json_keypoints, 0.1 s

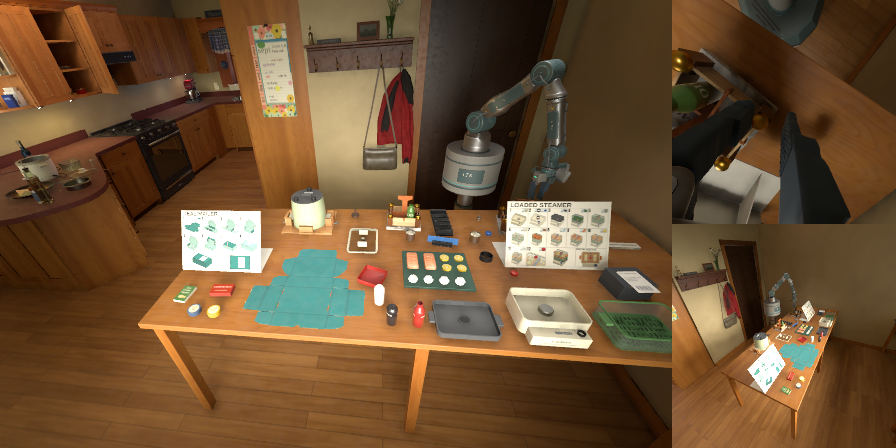R 315 351 923, 0 -1 -100, -48 88 -1, 37. Base. Camera 2005 -75 1730, -76 -36 -55, -39 92 -7
{"arm": {"points": [314.8, 351.5, 1043.5, 328.8, 325.7, 923.7, 301.1, 376.0, 923.3]}, "base": [0.0, 0.0, 0.000]}

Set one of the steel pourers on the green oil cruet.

{"arm": {"points": [324.9, 416.5, 1043.2, 339.4, 392.1, 923.1, 311.4, 442.2, 923.2]}, "base": [-0.2, -0.1, 0.000]}
